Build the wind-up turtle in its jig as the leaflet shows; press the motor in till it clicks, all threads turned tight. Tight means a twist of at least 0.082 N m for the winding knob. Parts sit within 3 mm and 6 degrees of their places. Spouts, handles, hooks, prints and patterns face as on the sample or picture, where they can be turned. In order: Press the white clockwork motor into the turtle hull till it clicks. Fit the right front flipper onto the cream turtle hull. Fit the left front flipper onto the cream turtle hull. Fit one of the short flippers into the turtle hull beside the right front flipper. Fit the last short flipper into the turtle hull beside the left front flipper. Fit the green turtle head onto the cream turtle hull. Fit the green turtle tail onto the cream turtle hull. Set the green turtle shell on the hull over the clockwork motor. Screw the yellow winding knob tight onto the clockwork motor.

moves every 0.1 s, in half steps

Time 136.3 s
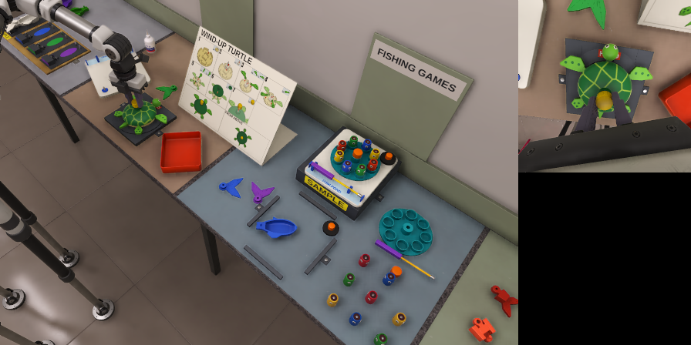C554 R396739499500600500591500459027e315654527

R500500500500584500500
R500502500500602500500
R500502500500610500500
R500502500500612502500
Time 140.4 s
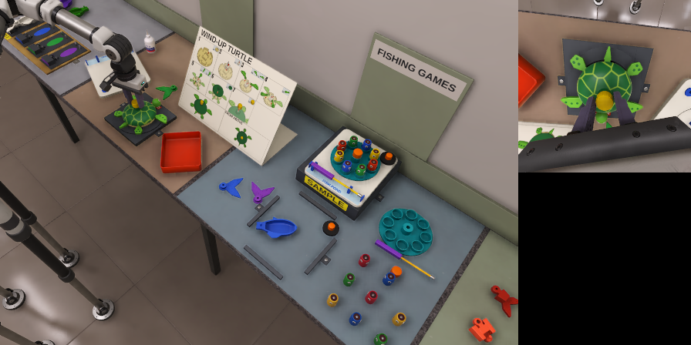C554 R396740499500600500405500531033e314657528

R500500500500388500500
R500500500500388500500
R500500500500388500500
R498500500500386498500
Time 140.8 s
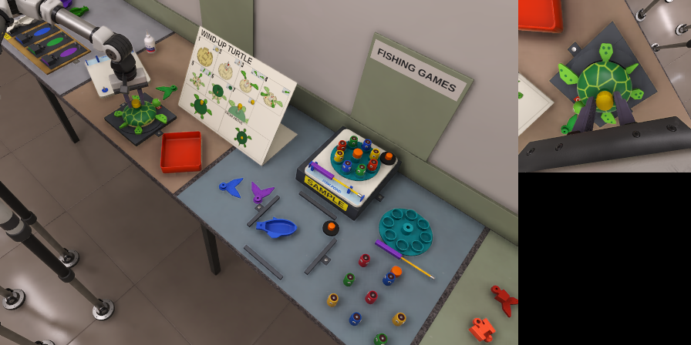C554 R396740499500600500407500463033e314657527

R500500498500386498500
R500500498500386500500
R500500498500388500500
R500500500500388500500e500502500
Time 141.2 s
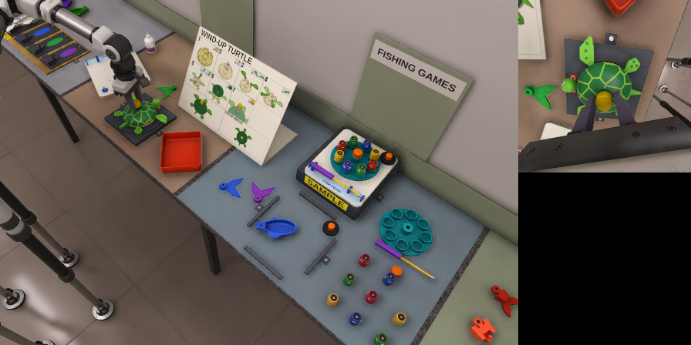C554 R396740499500600500462500407033e314656527

R500500500502388500500
R500500500502386500500
R500500500500386500500
R500500500500386498500
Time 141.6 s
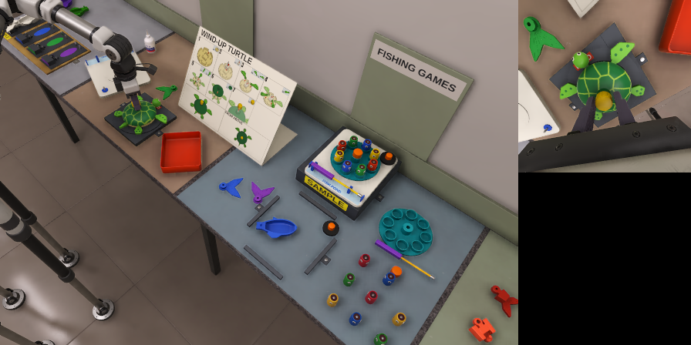C554 R396740498500600500540500409033e314655527

R502500502500388498500
R502500500500396500500
R500500500500412500500
R500500500502438500500
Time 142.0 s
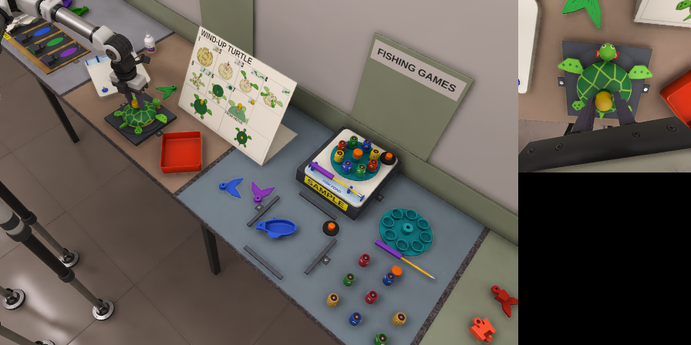C554 R396740499500600500593500464033e315654527

R500500500500470500500
R500500500500492500500
R500500500
R500500500500500500494
hold
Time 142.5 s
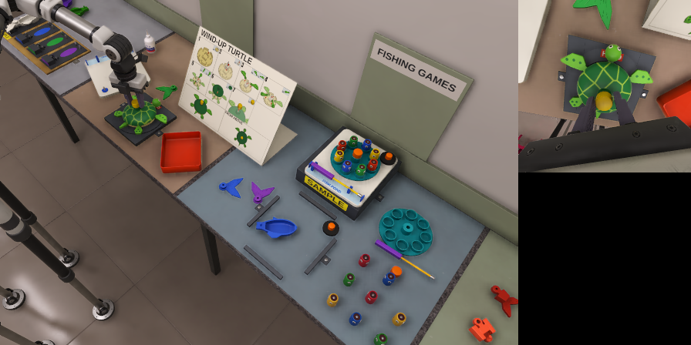C554 R396740499500600500596500471033e315654527

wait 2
R500500500500500500494
hold
R500500500500500500494
hold
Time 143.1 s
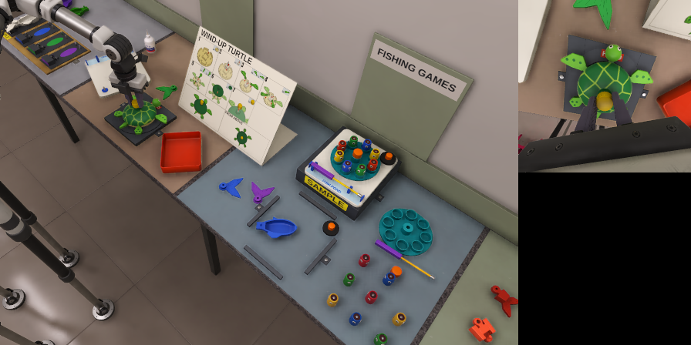C554 R396740499500600500596500471027e315654527

R500500500500516500500
R500500500500544500500
R500500500500572500500
R500500500500594500500e496512502
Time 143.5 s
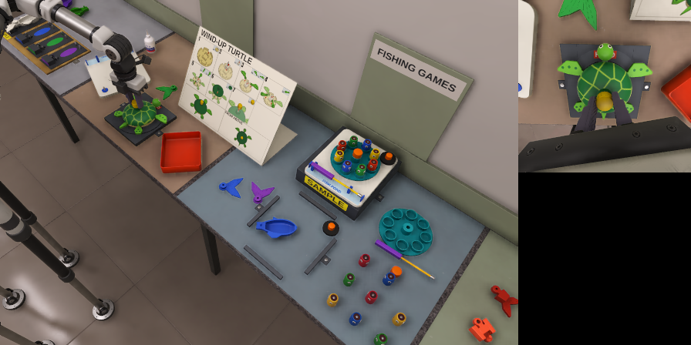C554 R396740499500600500588500453027e315654527

R500500500500608500500
R500500500500612500500
R498500500500612502500
R498500500500612502500
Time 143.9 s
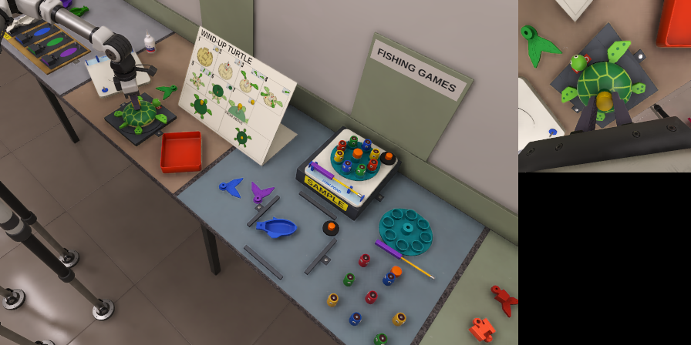C554 R396740499500600500523500403027e314656527

R500500500500614500500
R500500502500614500500
R500500502500614500500
R500500502500612502500
